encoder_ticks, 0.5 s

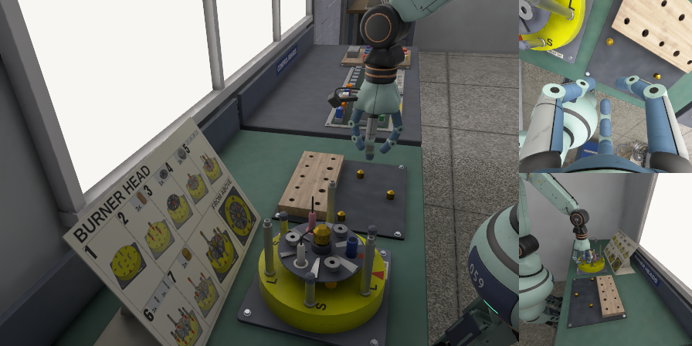R joints 39 -3 128 8 49 74, 254 -200 1049, 1 1 -100, -46 -89 -1, 35, tips 0 -26 146, 22 13 147, -22 13 146. Torso joints 282. Base. Camera 542 529 1448, -5 -86 -51, -99 9 -5
2492,2013,3509,2133,2603,2886,35,0,-26,146,22,13,147,-22,13,146,282,0,0,2048

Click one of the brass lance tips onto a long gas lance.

2660,2096,3580,2163,2470,2682,35,0,-26,146,23,13,146,-23,13,146,282,0,0,2048
